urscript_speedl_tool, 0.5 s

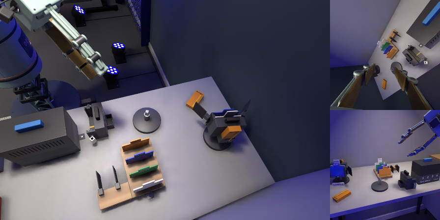R -169 425 375, 62 68 -39, -56 73 40, 78. Camera 714, 8 86 50, 100 -10 0

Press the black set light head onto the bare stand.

speedl(in_tool([0.017, 0.027, 0.026, 0.00, -0.14, -0.71]), a=5)
rq_move(141)
